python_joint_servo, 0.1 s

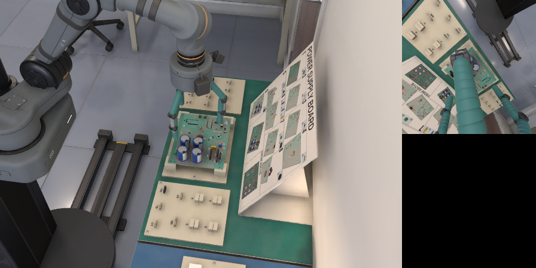R joints -70 76 28 78 -26 88 54, 511 98 956, 0 -1 -100, -100 -6 0, 128. Torso joints 667. Base. Camera 656 -700 1775, -10 67 -73, 99 15 0
arm.servo_j([-1.221, 1.335, 0.485, 1.366, -0.459, 1.529, 0.948])
arm.gripper.move(0.128)
torso.move(0.667)
base.move(0.000, 0.000, 0.000)

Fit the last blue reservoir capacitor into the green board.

arm.servo_j([-1.202, 1.306, 0.482, 1.371, -0.457, 1.524, 0.812])
